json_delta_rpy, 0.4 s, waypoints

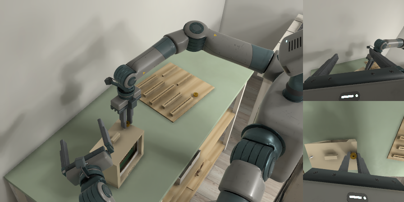R 606 157 186, 1 0 -100, -12 -99 0, 26. L 570 437 408, 77 -63 -11, -54 -74 41, 128. Base. Camera 32 896 1223, 38 -61 -70, -83 -55 4

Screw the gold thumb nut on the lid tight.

{"right": {"position": {"x": -0.9, "y": 0.9, "z": 0.0}, "rotation": {"roll": 0.4, "pitch": 0.5, "yaw": -57.3}, "grip": 0.00}, "left": {"position": {"x": -0.1, "y": 0.4, "z": 0.0}}, "base": {"forward": -0.2, "left": -0.1, "turn_left": 0.0}}
